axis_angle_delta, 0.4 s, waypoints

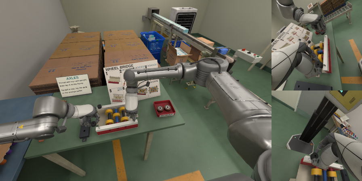R 486 -68 123, 0 0 -100, -97 25 0, 11, tips 15 31 134, 17 68 135, 7 48 68, -11 47 60. L 475 157 138, 0 0 -100, -50 87 0, 11, tips 15 -32 134, 21 -69 136, 7 -49 68, -12 -46 60. Base. Camera 138 -14 665, 71 -13 -69, -18 -98 0

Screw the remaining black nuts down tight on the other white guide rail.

right position: 0.0 0.0 0.0; rotation: 0.34 -0.76 -0.56 0.1; gripper: 0.0; thumb: 0.4 2.7 -1.0; index: 0.5 -2.7 -1.1; middle: 0.0 0.0 0.0; ring: 0.0 -0.1 0.0
left position: 0.1 -1.8 -1.4; rotation: 0.03 0.03 1.00 2.1; gripper: 0.0; thumb: 0.7 -2.8 -1.1; index: 0.0 2.7 -1.2; middle: 0.0 0.0 0.0; ring: 0.0 0.0 0.0
base: 0.0 0.0 0.0
